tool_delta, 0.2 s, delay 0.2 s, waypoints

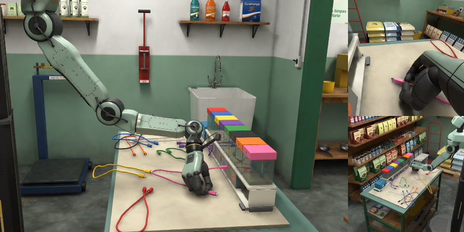R 134 585 1170, 41 88 -24, -50 0 -86, 0, tips 23 45 128, 25 65 130, 8 54 76, -14 52 67. Base. Camera 595, 0 24 97, 100 -2 0

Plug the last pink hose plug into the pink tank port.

R512501479500499500500t504527484i506476484m500500500r500500499 B500500500
